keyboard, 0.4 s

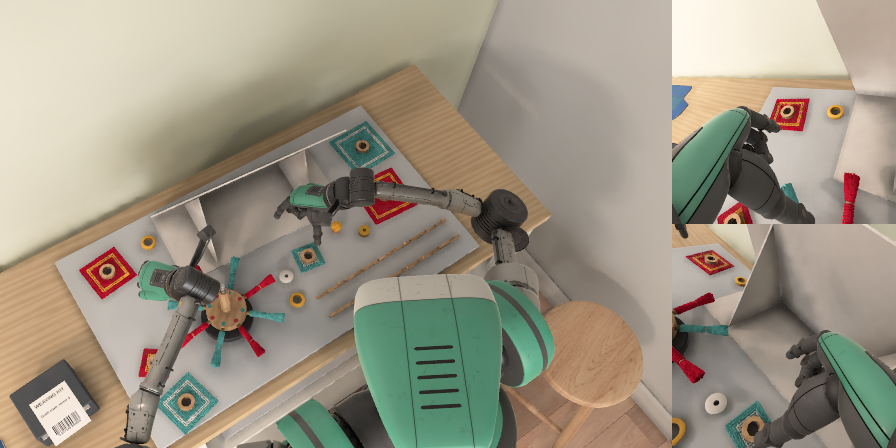R 23 1340 714, -14 97 -22, -83 1 56, 65, tips 15 -8 124, 15 101 125, 6 44 74, -10 41 66, -21 39 59. L -241 1337 577, 6 97 25, 97 0 -25, 72, tips 15 12 123, 15 -106 124, 6 -44 75, -10 -40 66, -21 -39 59. Base. Camera 2261, 7 88 47, 100 -8 0

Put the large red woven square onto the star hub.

R> d72 f14 w63 k4 q7 j1 x27 thumb 0 13 -11 index 0 -17 -16 L> s1 e26 x1
